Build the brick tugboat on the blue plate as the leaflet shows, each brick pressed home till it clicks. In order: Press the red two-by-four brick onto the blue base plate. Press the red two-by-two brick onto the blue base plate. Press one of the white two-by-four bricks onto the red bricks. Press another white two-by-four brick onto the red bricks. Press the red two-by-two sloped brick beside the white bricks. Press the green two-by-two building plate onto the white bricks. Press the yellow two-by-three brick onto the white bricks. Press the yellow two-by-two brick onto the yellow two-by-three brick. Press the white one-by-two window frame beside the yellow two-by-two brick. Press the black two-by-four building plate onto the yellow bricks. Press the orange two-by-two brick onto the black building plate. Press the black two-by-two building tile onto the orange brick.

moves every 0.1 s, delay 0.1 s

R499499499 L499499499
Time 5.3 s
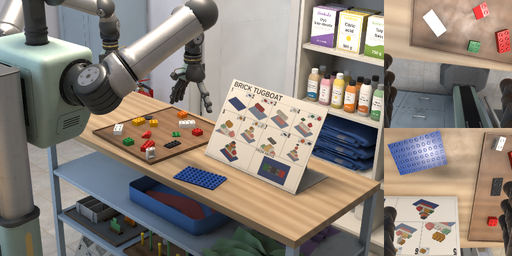C523 R499682733500600500424500565126t500425645i523574647m500574647r477574647e504588661 L423685787500600500576500435126t500576645i523426647m500426647r477426647e352591782

R499496499 L499496499
R500490499e500492502 L500489499e503491500
R500482498e500483502 L500482498e503483501
R499478498e500479502 L499478498e503479501
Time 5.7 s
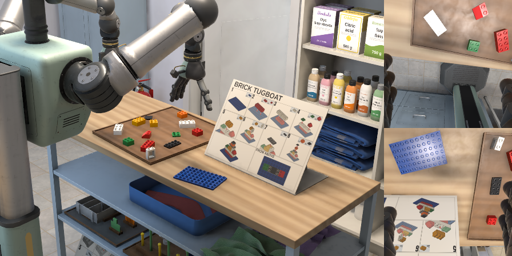C523 R499677733500600500424500565126t500425645i523574647m500574647r477574647e504584661 L423679787500600500576500435126t500576645i523426647m500426647r477426647e352587782

R499480498e500481503 L499480498e503481501
R499486499e500487503 L499486499e503486500
hold
hold
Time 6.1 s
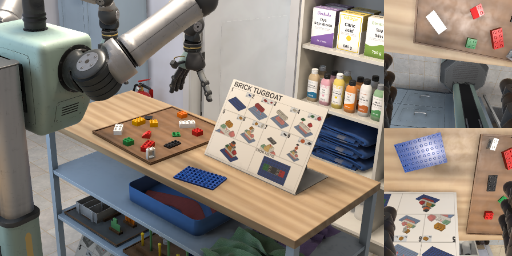C523 R499672733500600500424500565126t500425645i523574647m500574647r477574647e504578661 L422675787500600500576500435126t500576645i523426647m500426647r477426647e352581782

hold
hold
hold
B500500498
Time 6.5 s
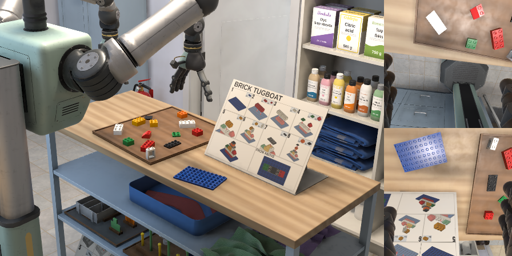C523 R499672733500600500424500565126t500425645i523574647m500574647r477574647e504578661 L423675787500600500576500435126t500576645i523426647m500426647r477426647e352581782

B502501491
B506502478
R501500499 B509502464
B512502451
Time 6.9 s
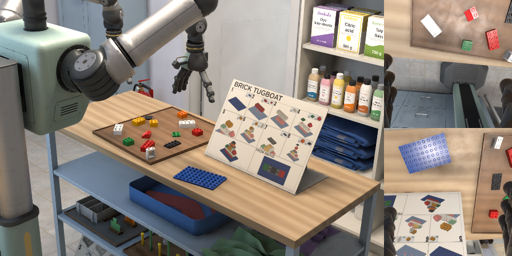C523 R504672728500600500429500570126t500425645i523574647m500574647r477574647e505578655 L431675787500600500572500430126t500576645i523426647m500426647r477426647e361581785

B514503441
B516504433
B517504429
B518504426
